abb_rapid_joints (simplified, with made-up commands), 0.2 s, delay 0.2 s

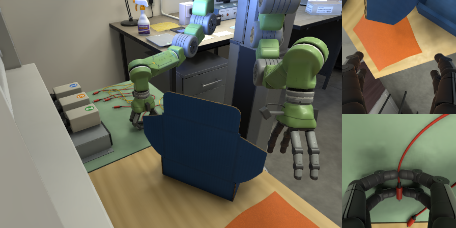R joints -22 -9 65 38 142 115 -16, 491 -34 -2, 0 0 -100, -100 1 0, 0, tips 18 -8 131, 18 7 131, -18 13 131, -18 -13 131. L joints 50 -28 74 81 129 136 138, 350 519 171, 22 26 -94, -48 -81 -34, 126, tips 18 74 147, 18 -74 147, -18 -74 147, -18 74 147. Torso joints 667. Base. Camera 838 743 619, -44 -71 -55, -84 54 -2
T_ROB_R: MoveAbsJ [-21.7,-9.0,65.1,38.1,141.8,115.2,-16.2], v10, fine, tool0;
T_ROB_R: g_MoveTo 0.0;
T_ROB_R: Set_thumb [18.4,-7.8,131.1];
T_ROB_R: Set_index [18.4,6.8,131.0];
T_ROB_R: Set_middle [-18.4,13.3,130.6];
T_ROB_R: Set_ring [-18.4,-13.2,130.6];
T_ROB_L: MoveAbsJ [50.0,-27.8,73.8,81.0,128.7,136.2,137.5], v10, fine, tool0;
T_ROB_L: g_MoveTo 126.1;
T_ROB_L: Set_thumb [18.4,74.0,146.6];
T_ROB_L: Set_index [18.4,-74.1,146.5];
T_ROB_L: Set_middle [-18.4,-74.1,146.5];
T_ROB_L: Set_ring [-18.4,74.1,146.5];
Set_torso [667.3];
Set_base [0.0,0.0,0.0];

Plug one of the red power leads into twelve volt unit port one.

T_ROB_R: MoveAbsJ [-21.8,-9.3,65.1,38.2,141.8,115.1,-16.0], v10, fine, tool0;
T_ROB_R: Set_thumb [18.4,9.3,117.4];
T_ROB_R: Set_index [18.4,-19.0,109.9];
T_ROB_R: Set_middle [-18.4,-12.4,112.3];
T_ROB_R: Set_ring [-18.4,12.6,112.3];
T_ROB_L: MoveAbsJ [49.9,-27.8,73.9,80.9,128.6,136.3,137.5], v10, fine, tool0;
Set_base [-0.1,0.1,0.0];
